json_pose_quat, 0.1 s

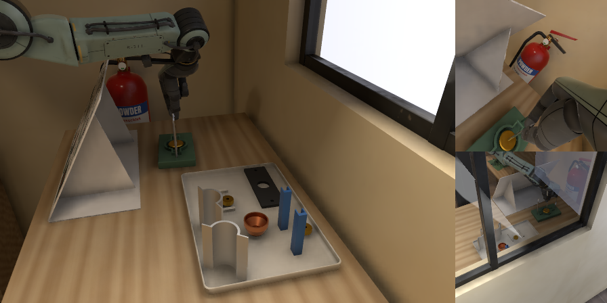R 659 246 929, 0 0 -100, -17 99 0, 0, tips 19 46 149, 22 65 150, 8 53 78, -14 50 69. Camera 590 -630 1289, 21 85 -49, 97 -24 0
{"arm": {"position": [0.659, 0.246, 0.929], "rotation": [0.002, -0.084, 0.996, 0.000], "gripper": 0.000, "thumb": [0.019, 0.046, 0.149], "index": [0.022, 0.065, 0.150], "middle": [0.008, 0.053, 0.078], "ring": [-0.014, 0.050, 0.069]}}

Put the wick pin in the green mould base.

{"arm": {"position": [0.659, 0.244, 0.927], "thumb": [0.020, 0.053, 0.147], "index": [0.024, 0.058, 0.149], "middle": [0.008, 0.053, 0.077], "ring": [-0.014, 0.051, 0.069]}}
